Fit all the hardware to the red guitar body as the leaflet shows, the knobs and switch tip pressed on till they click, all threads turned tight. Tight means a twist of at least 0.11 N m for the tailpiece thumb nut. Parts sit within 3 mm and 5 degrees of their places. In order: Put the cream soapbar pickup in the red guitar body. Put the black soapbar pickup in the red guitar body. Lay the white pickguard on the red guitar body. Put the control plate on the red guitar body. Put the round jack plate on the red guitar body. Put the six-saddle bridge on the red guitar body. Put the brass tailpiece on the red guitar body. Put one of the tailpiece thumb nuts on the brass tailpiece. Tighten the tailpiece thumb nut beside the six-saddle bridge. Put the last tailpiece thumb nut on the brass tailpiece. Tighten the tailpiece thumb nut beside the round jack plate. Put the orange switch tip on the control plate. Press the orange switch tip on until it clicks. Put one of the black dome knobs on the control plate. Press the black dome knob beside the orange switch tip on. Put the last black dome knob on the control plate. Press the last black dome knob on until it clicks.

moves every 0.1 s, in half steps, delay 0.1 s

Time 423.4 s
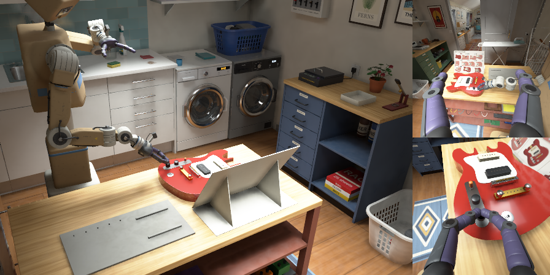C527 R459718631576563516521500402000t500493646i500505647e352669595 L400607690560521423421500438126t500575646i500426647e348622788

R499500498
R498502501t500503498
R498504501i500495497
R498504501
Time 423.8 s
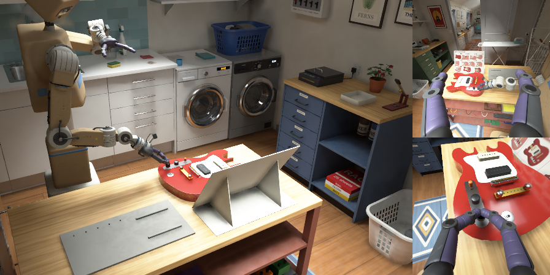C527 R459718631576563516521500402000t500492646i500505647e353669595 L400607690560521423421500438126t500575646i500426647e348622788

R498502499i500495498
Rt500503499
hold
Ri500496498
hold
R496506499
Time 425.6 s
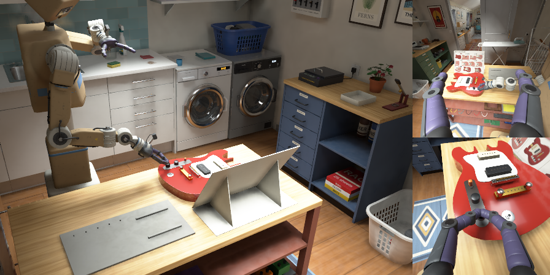C527 R459719631576563516521500402000t500494645i500504645e353669595 L400607690560521423421500438126t500575646i500426647e348622788

R498494501t500515490i500475483
R498488501t500489500i500507499
R498476501t500470501i500531501
R496466499t500472502i500535502e501498489
R480468498t500478501
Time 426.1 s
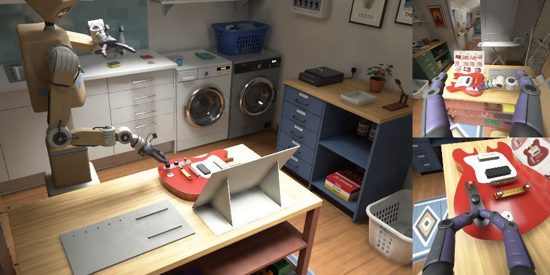C527 R459717631576563516521500402009t500484645i500509644e352669595 L400607690560521423421500438126t500575646i500426647e348622788

R462478499
R456490499501500498500i500505500
R460496500
R475498499499500498500
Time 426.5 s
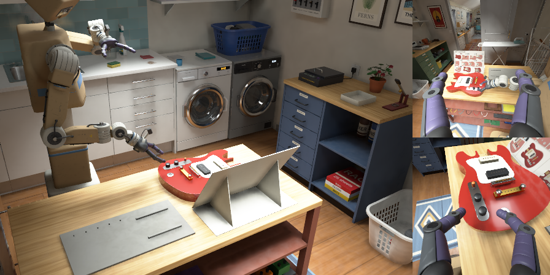C527 R453712631577562517521501402059t500462646i500537646e346667593 L400607690560521423421500438126t500575646i500426647e348622788

hold
hold
hold
R498498499
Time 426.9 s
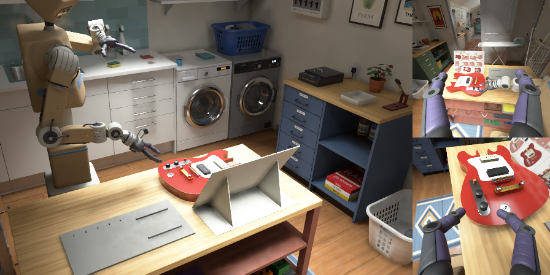C527 R450712631577562517521500402059t500462646i500538647e344667593 L400607691560521423421500438126t500575646i500426647e348622788

hold
hold
hold
R498494501e499496509 L498494499
R498480501e491486524 L498480499e500484500
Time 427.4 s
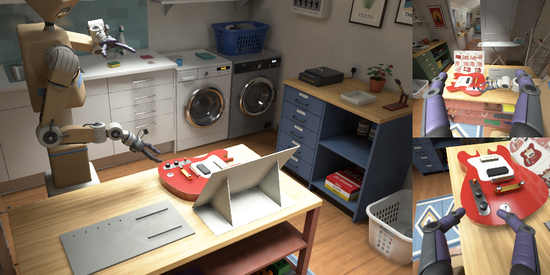C527 R449712631577562517521500402059t500462646i500538647e343666593 L400607690560521423421500438126t500575646i500426647e348622788

R498464501e485472534 L496464499e500466500
R498450499e486462536 L496450499e502452501
R498446499e487460533 L496446501e502448501
R498448499e490460530 L498448499e502452501
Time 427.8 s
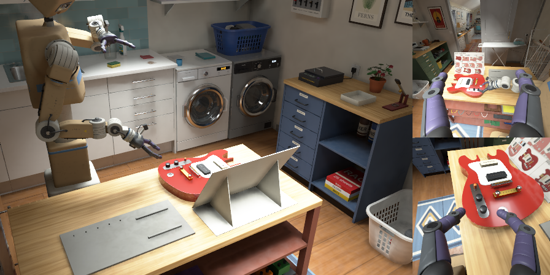C527 R449706631577562517521500402059t500462646i500538647e341661598 L400600690560521423421500438126t500575646i500426647e349615788

R500458500e494462527 L498458499e500462500
R500466500e496462526 L498466499e496470499
R498478499e496468526 L498480499e493484498
Re497484518
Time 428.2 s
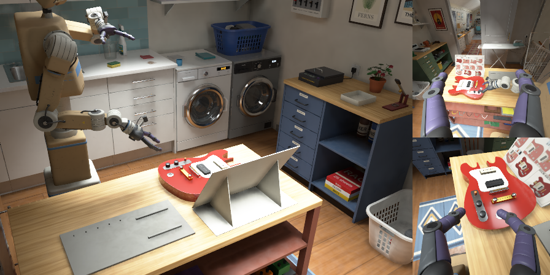C527 R450697631577562517521500402059t500462646i500538647e339653604 L400591690560521423421500438126t500575646i500426647e349606788

hold
hold
hold
L498496499
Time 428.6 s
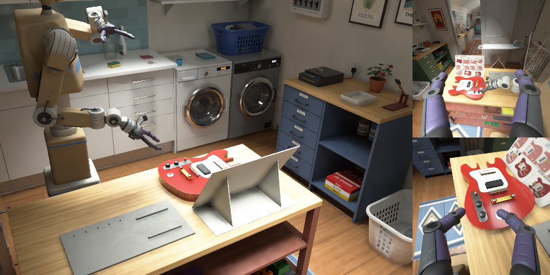C527 R449696631577562517521500402059t500462646i500538647e338651607 L400591690560521423421500438126t500575646i500426647e348606788

hold
hold
hold
hold
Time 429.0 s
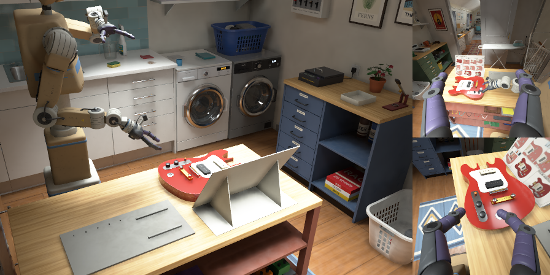C527 R449696631577562517521500402059t500462646i500538647e338651606 L400591690560521423421500438126t500575646i500426647e348605788

hold
hold
hold
hold
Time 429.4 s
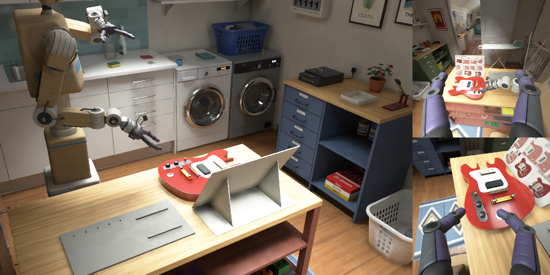C527 R449696631577562517521500402059t500462646i500538647e338651606 L400591690560521423421500438126t500575646i500426647e348605788

done
